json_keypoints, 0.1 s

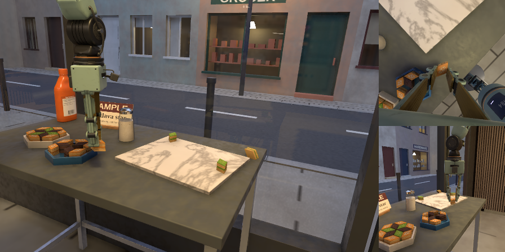R 596 35 117, 0 -2 -100, -85 -52 1, 33. Base. Camera -41 -590 420, 88 39 -28, 42 -91 5
{"arm": {"points": [595.1, 37.7, 237.3, 618.1, 48.9, 117.1, 573.1, 21.3, 117.5]}, "base": [0.0, 0.0, 0.000]}

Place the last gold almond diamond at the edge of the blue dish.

{"arm": {"points": [587.4, 91.8, 236.3, 609.0, 105.9, 116.2, 565.0, 76.8, 116.5]}}
